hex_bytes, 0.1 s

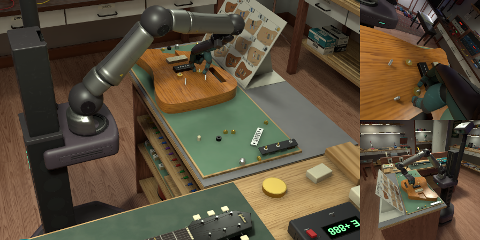R 99 903 1604, -1 100 0, -94 -1 34, 14, tips 15 27 125, 15 67 126, 7 43 74, -10 41 66, -21 40 59. Base. Camera 1831, 1 58 81, 100 -2 0

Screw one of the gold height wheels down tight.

800800800800800800E9A7FF8278008017D07FD800800800800800800800800800800800800
